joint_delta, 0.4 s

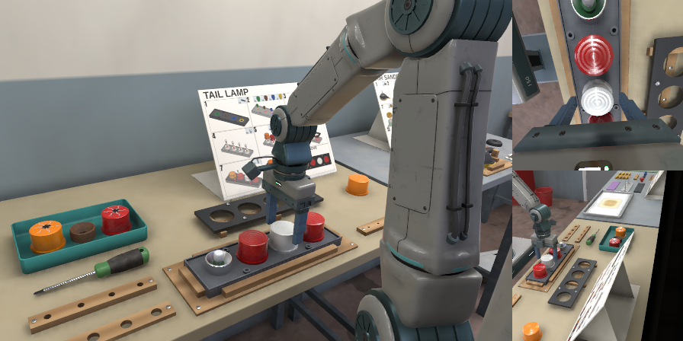R joints 27 6 15 127 -2 48 -101, 408 -82 924, 0 -1 -100, 100 0 0, 78. Torso joints 431. Base. Camera -117 388 1351, 74 -55 -40, -57 -82 6

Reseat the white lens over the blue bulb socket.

R498511499510495478504500 B500500500
